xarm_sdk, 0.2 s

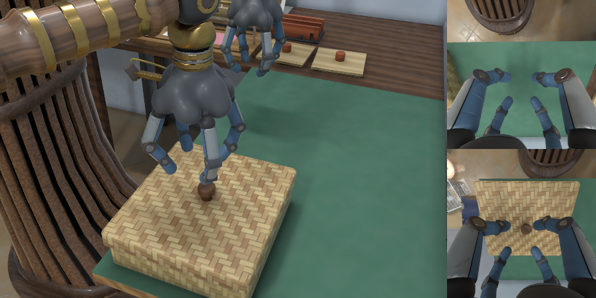R 505 -286 188, -1 0 -100, 75 67 -1, 70, tips 0 -45 178, 47 0 178, -1 45 178, -46 0 178. L 485 152 167, 0 0 -100, -66 75 0, 65, tips 0 43 179, 43 0 179, 0 -42 179, -42 0 179. Base. Camera 739 -828 648, -26 76 -60, 95 32 0
right.set_servo_cartesian([505.1, -286.0, 187.7, -179.5, -0.4, 131.8])
right.set_gripper_position(305)
right.move_thumb(0.0, -44.9, 178.4)
right.move_index(46.7, 0.4, 178.2)
right.move_middle(-0.5, 44.9, 178.3)
right.move_ring(-46.4, -0.4, 177.9)
left.set_servo_cartesian([484.7, 151.6, 167.4, -179.8, 0.0, -138.6])
left.set_gripper_position(284)
left.move_thumb(0.0, 42.7, 179.3)
left.move_index(42.6, -0.3, 179.0)
left.move_middle(-0.4, -42.3, 179.1)
left.move_ring(-42.4, 0.0, 178.6)
base.move(0.0, 0.0, 0.0)

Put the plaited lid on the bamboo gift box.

right.set_servo_cartesian([473.7, -321.8, 207.9, -179.3, -0.7, 131.7])
right.set_gripper_position(322)
right.move_thumb(0.0, -46.9, 178.5)
right.move_index(47.8, 0.3, 178.8)
right.move_middle(-0.5, 46.5, 178.3)
right.move_ring(-47.7, -0.4, 178.5)
left.set_servo_cartesian([484.6, 151.3, 167.6, -179.6, 0.1, -138.7])
left.set_gripper_position(287)
left.move_thumb(0.0, 42.8, 179.3)
left.move_index(42.1, -0.3, 178.9)
left.move_middle(-0.3, -42.6, 179.0)
left.move_ring(-42.1, 0.0, 178.6)
